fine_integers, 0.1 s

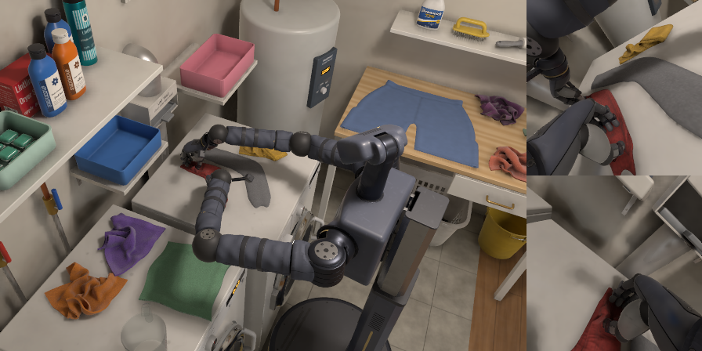R 770 -102 868, 3 1 -100, 99 14 3, 30, tips 15 23 124, 21 67 125, 4 68 125, -13 67 121, -27 69 110. L 585 -38 868, 2 -3 -100, -65 76 -3, 26, tips 15 -26 124, 21 -67 125, 4 -67 125, -13 -67 122, -28 -69 109. Base. Camera -112 989 2224, 32 -63 -71, -86 -51 6
77005,-10222,86836,20456,23618,406,2954,1466,2310,12409,2089,6727,12479,405,6802,12506,-1253,6726,12150,-2748,6883,10951,58548,-3818,86804,-10896,29342,-488,2601,1492,-2637,12403,2117,-6745,12494,363,-6730,12477,-1268,-6731,12163,-2792,-6929,10929,0,0,0

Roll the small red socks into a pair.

77388,-10149,86821,20447,23613,415,4553,1564,1232,12358,2088,7255,12531,404,7218,12505,-1253,7298,12148,-2756,7488,10948,58351,-3602,86786,-10879,29348,-476,4085,1494,-1710,12402,2115,-7266,12494,364,-7256,12478,-1269,-7297,12163,-2740,-7441,10928,3,0,-3
